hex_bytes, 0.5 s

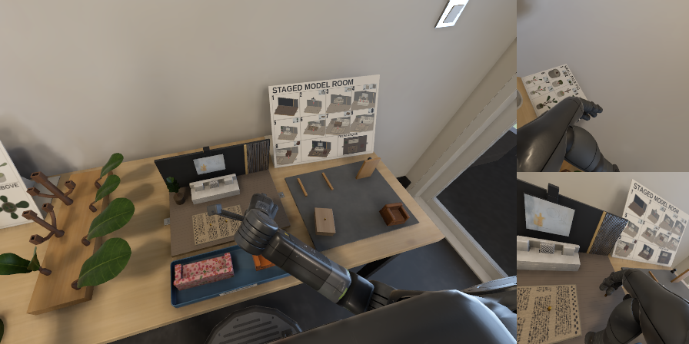R -18 611 332, -18 97 15, 33 -8 94, 70, tips 15 5 124, 24 90 126, 6 90 125, -10 40 66, -22 39 60. L -532 287 55, 35 -13 93, 94 4 -35, 96, tips 15 12 123, 21 -106 124, 4 -106 125, -13 -107 122, -28 -104 102. Base. Head -14 50. Camera 665, 0 77 64, 100 0 0

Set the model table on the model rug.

57C90072D6DF97BBFE447800800800800800800800800800800800800800800800800800800800800800000800800800800800800800800800800800800800800800800800800800800
